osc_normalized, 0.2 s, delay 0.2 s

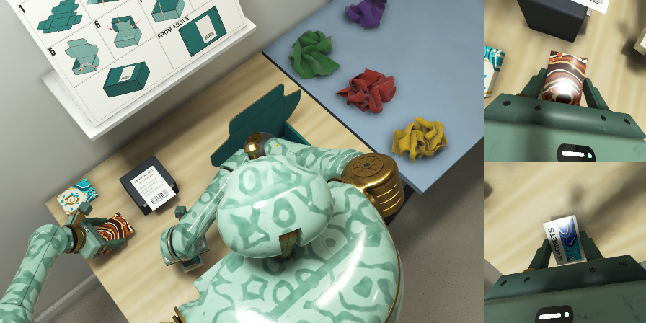R 310 82 49, 16 -6 -98, -34 -94 0, 54. L 492 208 51, 3 -57 -82, -100 -5 0, 69. Base. Camera -66 166 1253, 36 -27 -89, -64 -77 -3

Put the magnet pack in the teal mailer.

[0.037, -0.214, 0.085, 0.000, 0.001, 0.049, 0.07, 0.000, 0.000, 0.000, 0.000, 0.000, 0.000, -0.21, 0.000, 0.000, 0.000]
